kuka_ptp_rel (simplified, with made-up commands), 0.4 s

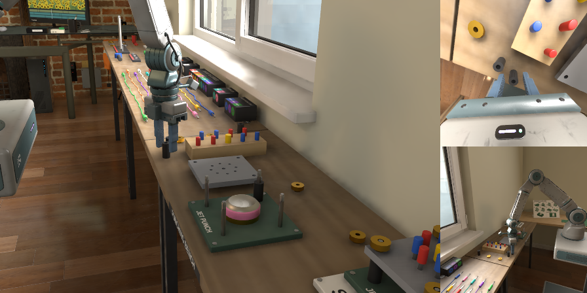R joints -11 44 13 116 -25 23 12, 477 165 34, 1 0 -100, 53 -85 0, 40. Torso joints 529. Base. Camera 327 -883 428, 25 90 -35, 96 -26 2

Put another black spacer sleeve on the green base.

PTP_REL {A1 -0.24, A2 0.54, A3 -0.29, A4 -0.18, A5 -0.15, A6 -0.39, A7 0.14}
